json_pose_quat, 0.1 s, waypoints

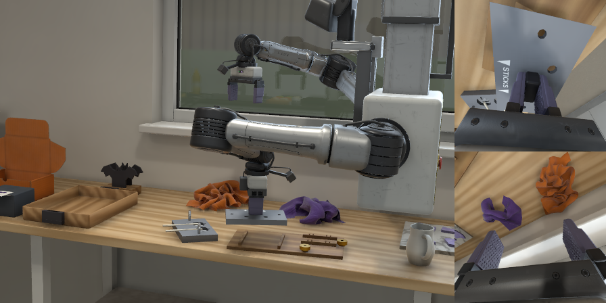R 528 -347 388, 1 0 -100, 93 -36 1, 94. L 391 -38 102, 0 0 -100, -34 94 0, 18. Base. Camera -89 1671 577, 31 -93 -17, -95 -32 3
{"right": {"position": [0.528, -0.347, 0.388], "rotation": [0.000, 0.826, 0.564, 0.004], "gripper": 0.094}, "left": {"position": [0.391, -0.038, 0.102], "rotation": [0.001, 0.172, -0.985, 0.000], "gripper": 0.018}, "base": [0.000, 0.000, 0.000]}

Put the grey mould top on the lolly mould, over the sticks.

{"right": {"position": [0.528, -0.347, 0.389]}, "left": {"position": [0.445, -0.041, 0.102], "rotation": [-0.001, 0.434, -0.901, 0.001], "gripper": 0.000}}
